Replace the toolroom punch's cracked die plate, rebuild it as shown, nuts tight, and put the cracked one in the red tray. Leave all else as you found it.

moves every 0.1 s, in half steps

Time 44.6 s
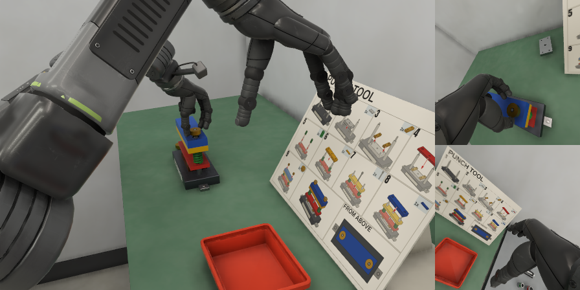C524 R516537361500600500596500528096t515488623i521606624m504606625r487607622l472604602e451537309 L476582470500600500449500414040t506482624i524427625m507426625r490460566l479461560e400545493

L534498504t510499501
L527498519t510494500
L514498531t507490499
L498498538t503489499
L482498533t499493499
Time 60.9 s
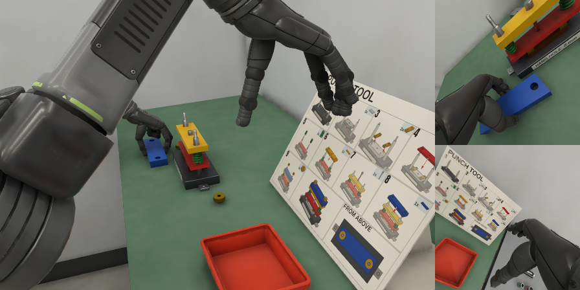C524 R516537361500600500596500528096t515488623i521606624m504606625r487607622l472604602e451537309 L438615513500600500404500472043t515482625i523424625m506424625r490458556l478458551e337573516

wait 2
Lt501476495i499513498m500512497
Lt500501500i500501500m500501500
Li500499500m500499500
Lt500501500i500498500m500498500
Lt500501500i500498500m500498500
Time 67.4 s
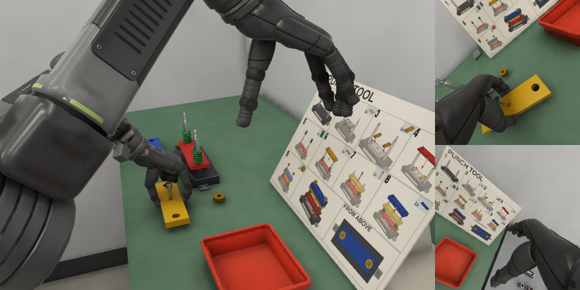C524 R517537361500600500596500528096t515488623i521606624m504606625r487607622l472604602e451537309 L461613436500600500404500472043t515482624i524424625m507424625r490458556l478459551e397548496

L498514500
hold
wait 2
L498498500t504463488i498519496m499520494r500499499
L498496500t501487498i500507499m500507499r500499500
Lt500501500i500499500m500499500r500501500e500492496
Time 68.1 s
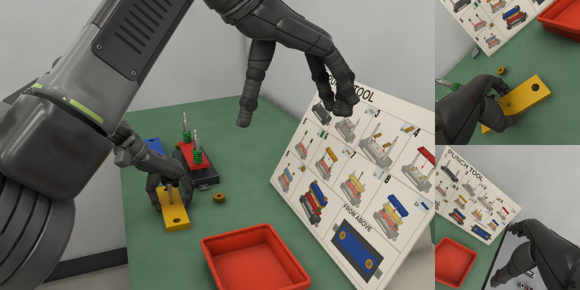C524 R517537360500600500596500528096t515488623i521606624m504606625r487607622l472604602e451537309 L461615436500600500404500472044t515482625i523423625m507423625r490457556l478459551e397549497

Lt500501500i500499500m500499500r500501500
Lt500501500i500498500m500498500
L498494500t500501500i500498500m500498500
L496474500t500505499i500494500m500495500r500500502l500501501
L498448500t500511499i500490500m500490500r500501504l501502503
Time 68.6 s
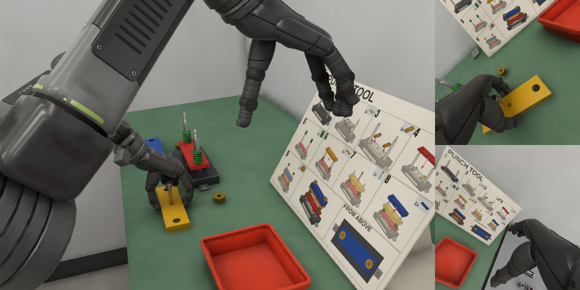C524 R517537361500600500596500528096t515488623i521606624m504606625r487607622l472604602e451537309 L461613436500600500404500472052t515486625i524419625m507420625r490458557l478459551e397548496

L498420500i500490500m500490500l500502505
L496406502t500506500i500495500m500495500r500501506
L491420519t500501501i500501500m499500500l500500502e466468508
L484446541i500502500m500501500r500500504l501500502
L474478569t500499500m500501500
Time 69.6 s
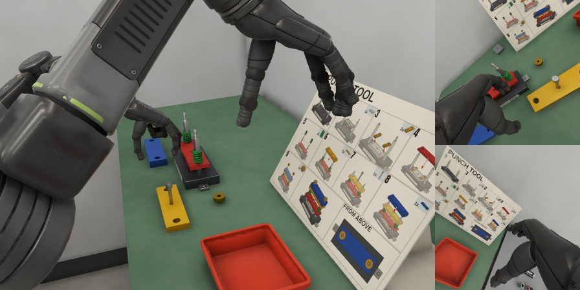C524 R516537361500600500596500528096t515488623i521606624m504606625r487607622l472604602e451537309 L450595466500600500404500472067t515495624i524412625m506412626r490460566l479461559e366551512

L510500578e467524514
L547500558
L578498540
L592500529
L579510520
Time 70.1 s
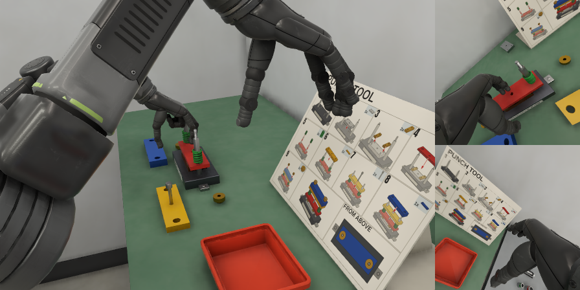C524 R517537361500600500596500528096t515488623i521606624m504606625r487607622l472604602e451537309 L463595481499600499404499472067t515495624i524412625m506412626r490460566l479461559e369553511

L553524511
L524536505e522506495
L506542502e508508500
L498528498
hold
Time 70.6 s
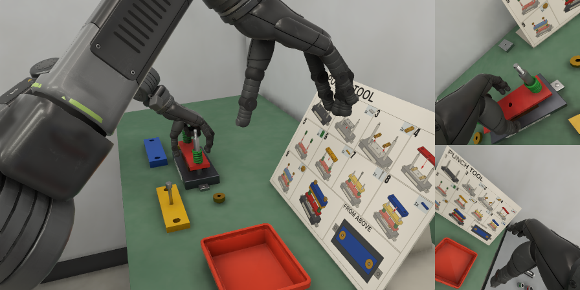C524 R516537361500600500596500528096t515488623i521606624m504606625r487607622l472604602e451537309 L470604483500600500404500472067t515495624i524412625m506412626r490460566l479461559e375555510

hold
hold
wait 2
Lt500494500i500505500m500506500
Lt500488500i500511500m500511500
Lt500487500i500512500m500512500
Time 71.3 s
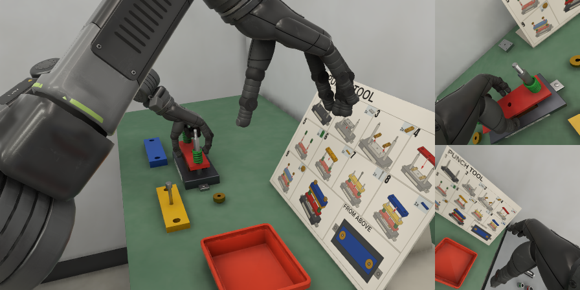C524 R516537361500600500596500528096t515488623i521606624m504606625r487607622l472604602e451537309 L470604483500600500404500472057t515489624i524417626m506417626r490460566l479461559e375555510

Lt500489500i500512500m500512500
Lt500498501i500501500m500501500
Lt501484497i499508498m499508497r500500499l500500499
Lt503465490i498516496m499516494r500500497l500500497
Lt505453481i498524494m499523491l501500497
L500486500t505455482r500500497
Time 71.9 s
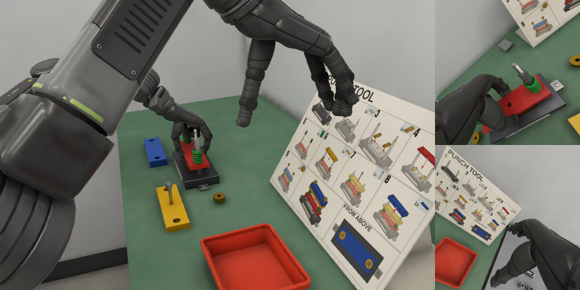C524 R516537361500600500596500528096t515488623i521606624m504606625r487607622l472604602e451537309 L470604483500600500404500472043t515482624i524423625m506423625r490460563l479461556e375555510

L500468500t505453481i498527493m499526491r500500497l501499498
L500448498l500499498
L498434498r500500497l500500498
L498426498t505453480i497526493r500500497l500500498
L498426498
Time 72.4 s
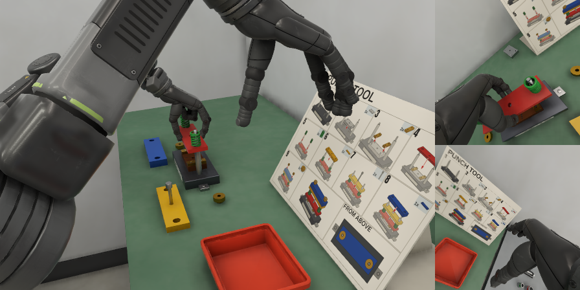C524 R516537361500600500596500528096t515488623i521606624m504606625r487607622l472604602e451537309 L470590483500600500404500472043t515482625i524424625m506424625r491460559l479460553e375551509

L498428498t505454481i497525493m500524491r499499498l500499498e505470488
L498430498e503470488
L498426500e505470486
L498422504t504455482r500499499l500499499
L497430518
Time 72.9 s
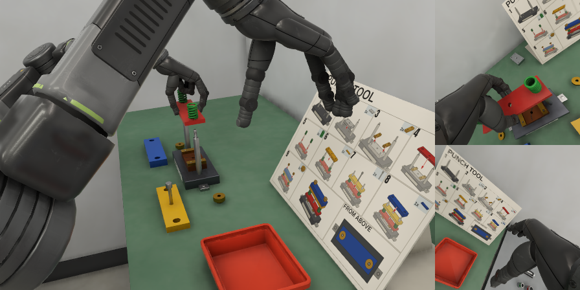C524 R517537361500600500596500528096t515488623i521606624m504606625r487607622l472604602e451537309 L470572484500600500404500472043t515482625i524424625m507424625r490459557l478459552e375544506

L496444538
L495472562i497524494r500499499
L495498586
L491520603e481524517
L492528609e481522515
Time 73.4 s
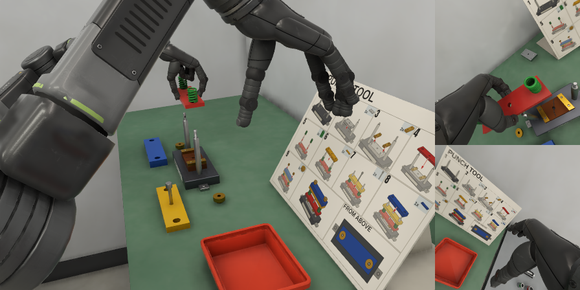C524 R517537361500600500596500528096t515488623i521606624m504606625r487607622l472604602e451537309 L469570505500600500404500472043t515482625i523424625m507424625r490458556l478458551e372546508

L492528611
L492530611
L492530607
L491538601
L494550584
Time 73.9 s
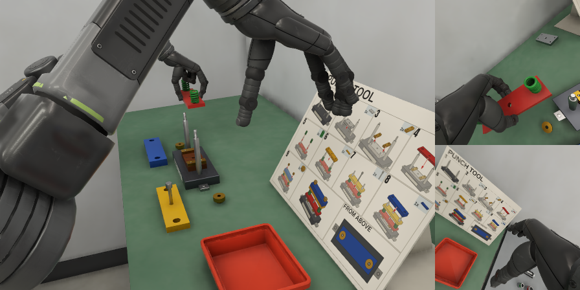C524 R516537361500600500596500528096t515488623i521606624m504606625r487607622l472604602e451537309 L468580533500600499404500472043t515482625i523424625m507424625r490458556l478458551e371553511

L495570562e496528506
L496578534e490526509
L497578512
L498572500
L498574496
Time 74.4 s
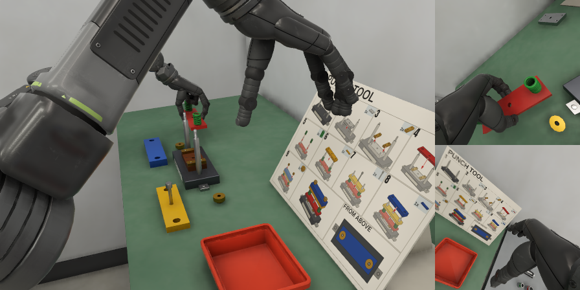C524 R516537361500600500596500528096t515488623i521606624m504606625r487607622l472604602e451537309 L467599540500600500404500472043t515482625i523424625m507424625r490458556l478458551e369561513

L500568496
L498562498
L498548498
L498530496
L498514496
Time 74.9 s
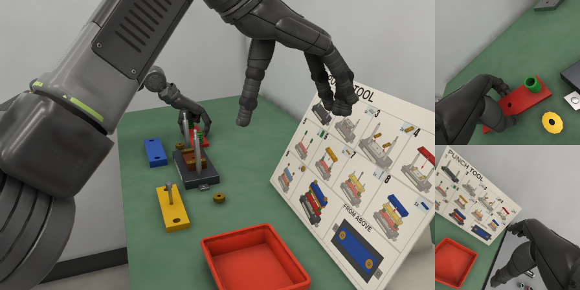C524 R516537361500600500596500528096t515488623i521606624m504606625r487607622l472604602e451537309 L467615540500600500404500472043t515482625i523424625m507424625r490458556l478458551e368566515

L498504496
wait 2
Lt504464489i499519496m499518495
L500496498t501487498i500506499m500506499
Lt500501500i500499500m500499500
Lt500501500
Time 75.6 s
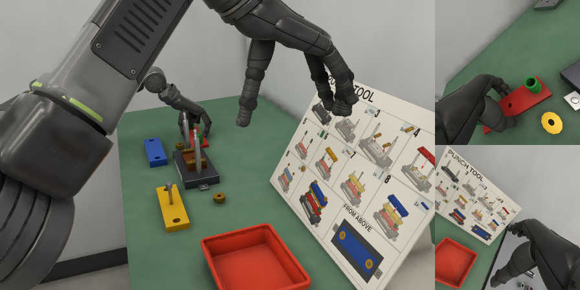C524 R516537361500600500596500528096t515488623i521606624m504606625r487607622l472604602e451537309 L467615540500600500404500472046t515484625i524423625m507424625r490458556l478458551e368567515

Lt500501500i499498500m500498500
L498494498t500501500i500497500m500497500
L498472498t500505499i500494500m500494500r500501501l500501501
L498444496t500510499i500490500m500489500r500503503l501502503e500476496
L497412490i500490500m500490500r500501506l501502505
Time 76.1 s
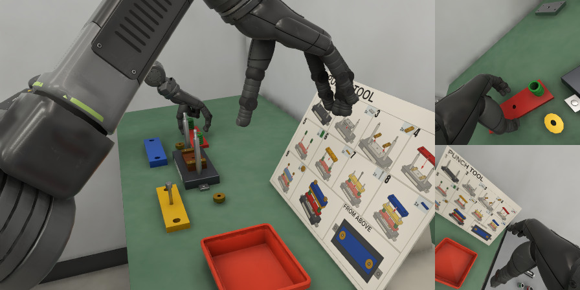C524 R516537361500600500596500528096t515488623i521606624m504606625r487607622l472604602e451537309 L467610540500600500404500472059t515490624i524416625m507416625r490459558l478460552e368565514

L493396478t500505500i500495500m500495500r500501505l500501504
L484396455i500499500m499500500
L476410429i500501500m500501500r500500502l500500502
L469430410t500499500i500501500m500501500r500500502
L467446400r500500502e470478500
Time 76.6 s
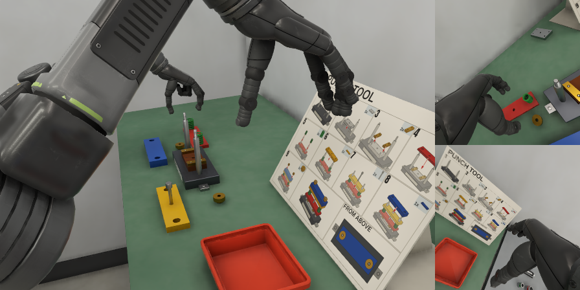C524 R516537361500600500596500528096t515488623i521606624m504606625r487607622l472604602e451537309 L462586524500600500404500472068t515495624i523412625m506412625r490460564l478461557e363558514

L464452396r500500502l500500502
L464452392r500500502
L464452392
L464452394l501500501
L464452392
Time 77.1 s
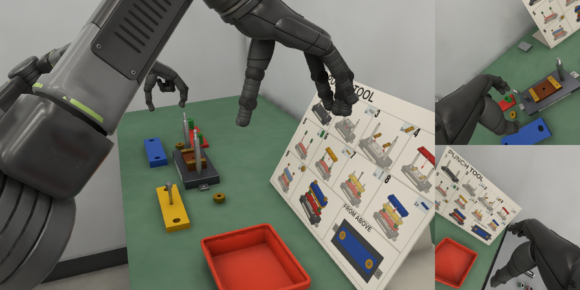C524 R516537361500600500596500528096t515488623i521606624m504606625r487607622l472604602e451537309 L453574497501600500404501472067t515495624i523412625m506412625r490460566l479461559e359553513

L464454394e507468490
L471462403e511464487
L482474419
L503506450
L525538479
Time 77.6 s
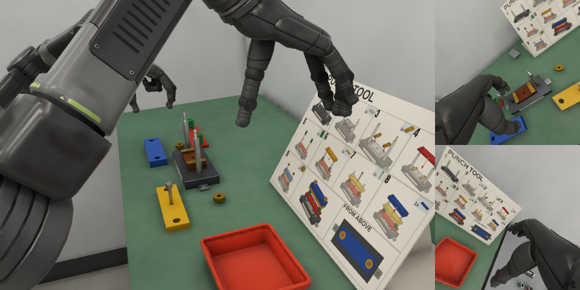C524 R516537360500600500596500528096t515488623i521606624m504606625r487607622l472604602e451537309 L450570478500600500404500472067t515494624i523412625m506412625r490460566l479461560e362546511

L546568502
L559586513
L563594517e532522500
L563594517
L557594515
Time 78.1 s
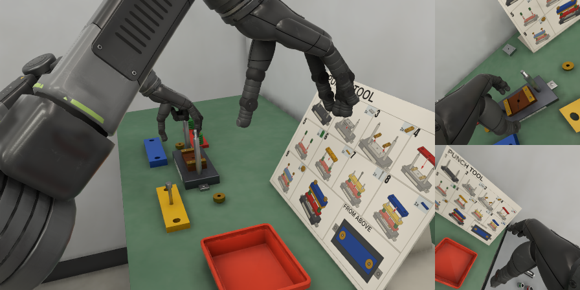C524 R517537361500600500596500528096t515488623i521606624m504606625r487607622l472604602e451537309 L465593481499600500404499472067t515494624i523412625m506412625r490460566l479461560e370551511

L547594514
L526580509
L508558504e508516502
L500530500
L498508498
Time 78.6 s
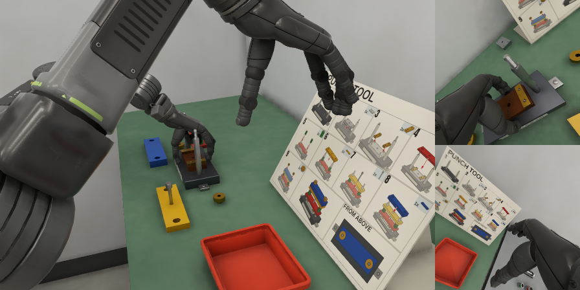C524 R516537361500600500596500528096t515488623i521606624m504606625r487607622l472604602e451537309 L471609483500600500404500472067t515494624i523412625m506412625r490460566l479461560e375557511

hold
hold
hold
Lt500493500i500505500m500506500
Lt500488500i500511500m500511500
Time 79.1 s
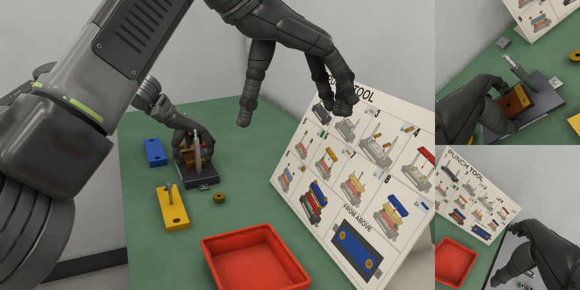C524 R517537361500600500596500528096t515488623i521606624m504606625r487607622l472604602e451537309 L471609483500600500404500472061t515491624i523415625m506415625r490460566l479461560e375557511

Lt500487500i500512500m500512500
Lt500489500i500512500m500512500
Lt500499501i500501500m500501500
Lt501486498i499506499m500507498r500500499l500500499
Lt503470492i499514497m499514495r500500497l500500497
Lt504459485i498521495m499520492
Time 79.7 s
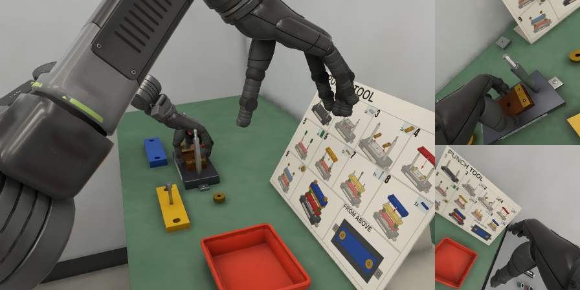C524 R516537361500600500596500528096t515488623i521606624m504606625r487607622l472604602e451537309 L471609483500600500404500472045t515483624i523423625m507423626r490460565l479461558e375557511

L498490500t504461486m499520493r500500497l501500497
L498474500t504459485i498523494m499523492r500500497l501499498
L498456498r500500497l501499498
L498444498r500500497l500500498
L486444495
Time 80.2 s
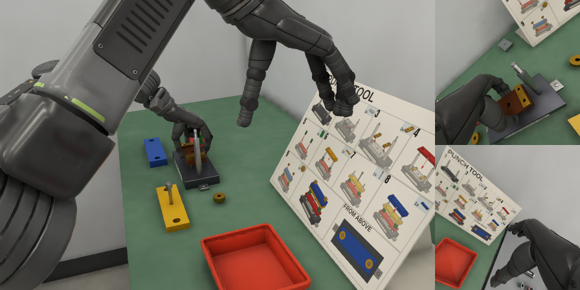C524 R517537361500600500596500528096t515488623i521606624m504606625r487607622l472604602e451537309 L470603483500600500404500472043t515482624i524424625m506424625r490460560l479460555e375555511

L469458490t504458484r500499497l500500498
L445474483
L423488476
L408498471r499499498l500499499e441510515
L406506467e437512515
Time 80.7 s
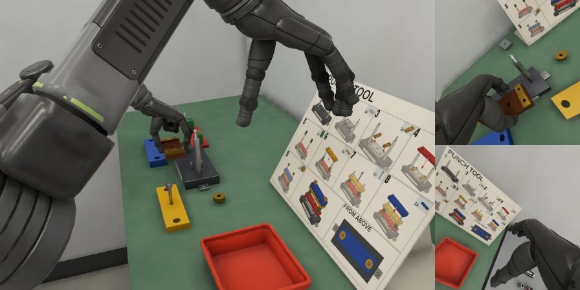C524 R516537361500600500596500528096t515488623i521606624m504606625r487607622l472604602e451537309 L455598479500600500404500472043t515482624i524423625m506424625r490459557l479460552e364556514

L420522468e452516511
L442540469r500498499l500499499
L467554476
L485558487
L496546494
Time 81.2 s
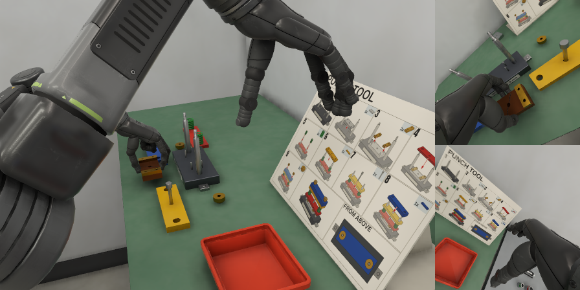C524 R517537361500600500596500528096t515488623i521606624m504606625r487607622l472604602e451537309 L443610473500600500404500472043t515482624i524424625m506424625r490457556l478458551e356561516

L498530498
L498512498
hold
hold
hold
L498498498t502468490i499517496m500517495
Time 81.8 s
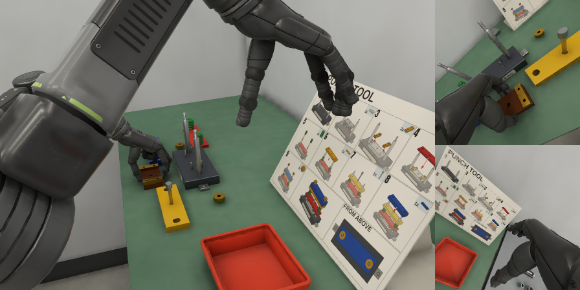C524 R516537361500600500596500528096t515488623i521606624m504606625r487607622l472604602e451537309 L442615473500600500404500472043t515482624i524423625m506424625r490457556l478458551e357563516

Lt500489498i500506499m500506499
Lt500501500i500499500m500499500
Lt500501500i500499500
Lt500501500i500498500m500498500
L498494498t500501500i500498500m500498500
L498474498t500506500i500495500m500495500r500501501l500501501
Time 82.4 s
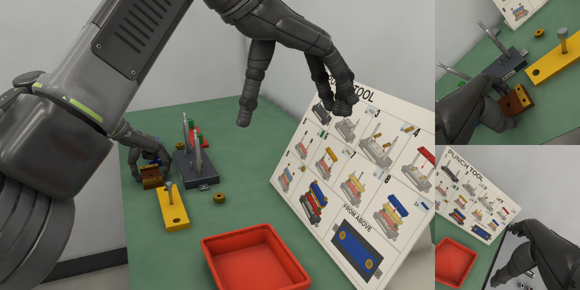C524 R516537361500600500596500528096t515488623i521606624m504606625r487607622l472604602e451537309 L442615472500600500404500472049t515485624i524420625m506420626r490457556l478458551e357563516

L498450502t500511500i500490500m500490500r500501502l500500503
L495424514i500490500m500491500r500502506l500501503
L490408531t500505500i500495500m500495500r500501504l501502506e474478497
L484402547t500501500i500501500m500500499l501501503
L483404555i500502500m500501500r500502503l500500503
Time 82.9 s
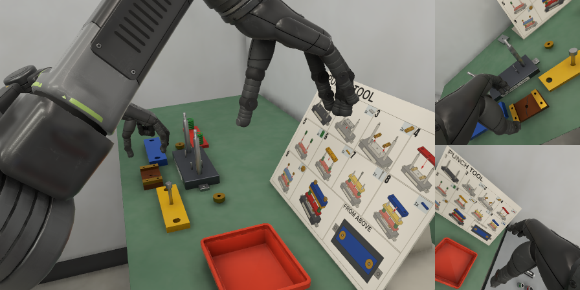C524 R516537361500600500596500528096t515488623i521606624m504606625r487607622l472604602e451537309 L441596478500600500404500472069t515495624i524411625m506411625r490459561l479460557e352559515

L481406557t500499500r500502503l500500502
L483410553r500501503
L486426543r500500502
L489448529l501500501
L495472514r500499501
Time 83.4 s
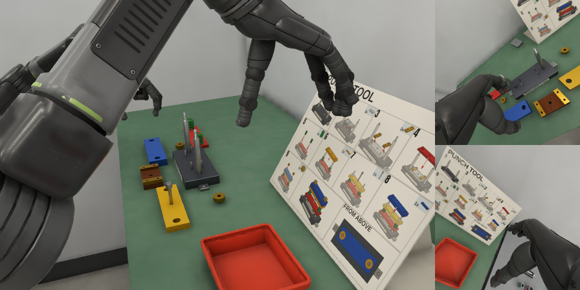C524 R516537361500600500596500528096t515488623i521606624m504606625r487607622l472604602e451537309 L437576491500600499404500472067t515494624i524412625m506412626r490461565l479460559e347558515

Lr500499501l500501501
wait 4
L498498496
hold
hold
hold
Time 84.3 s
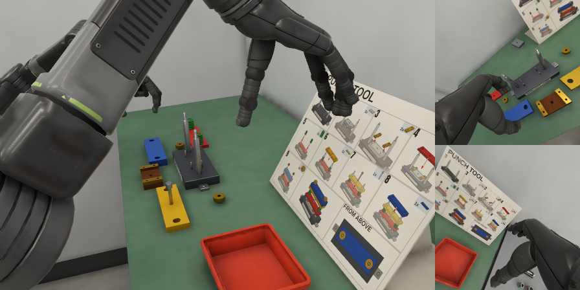C524 R516537361500600500596500528096t515488623i521606624m504606625r487607622l472604602e451537309 L437575491500600500404500472067t515494624i524412625m506412626r490460566l478461560e348558515

B500502497
B500507489
B501514478
B502522467
B502529456
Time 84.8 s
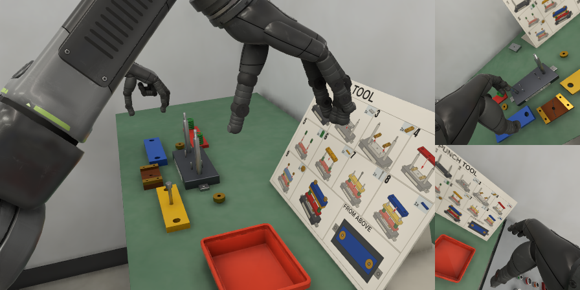C524 R513537354500600500598500520096t515488623i521606624m504606625r487607622l472604602e445537309 L444575491500600500402500480067t515494624i524412625m506412626r490460566l478461560e355558521

B503535446
B504541437
B505545431
B505548426
B506549424
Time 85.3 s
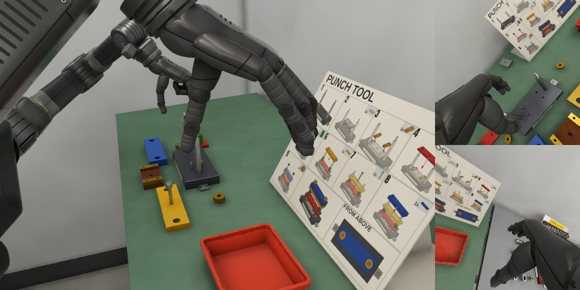C524 R500537339500600500600500495096t515488623i521606624m504606625r487607622l472604602e424537311 L467575488500600500400500505067t515494624i524412625m506412626r490460566l478461560e386558538

B506551422
B506551422
B505549425
B505546428
B505543434
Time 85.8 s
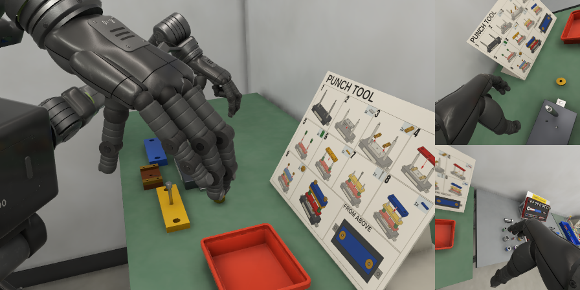C524 R481537326500600500595500468096t515488623i521606624m504606625r487607622l472604602e399537320 L491575478500600500405500532067t515494624i524412625m506412626r490460566l478461560e427558548

B504538442
B503532450
B502525460
B501519471
B500512483
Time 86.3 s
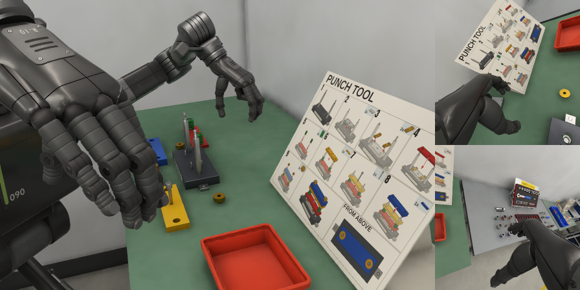C524 R469537320500600500589500454096t515488623i521606624m504606625r487607622l472604602e386537328 L502575470500600500412500547067t515494624i524412625m506412626r490460566l478461560e453558549

hold
hold
hold
hold
hold
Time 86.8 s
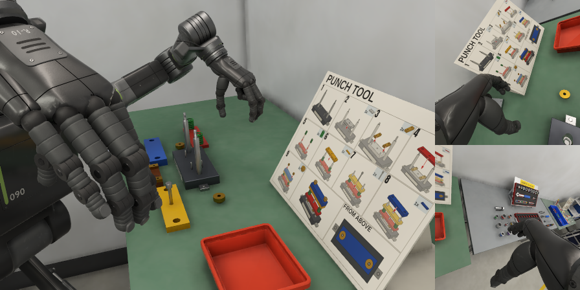C524 R468537320500600500588500453096t515488623i521606624m504606625r487607622l472604602e385537329 L502575469500600500412500547067t515494624i524412625m506412626r490460566l478461560e455558549

hold
hold
hold
L516494507500506500500
L539490518500514500500
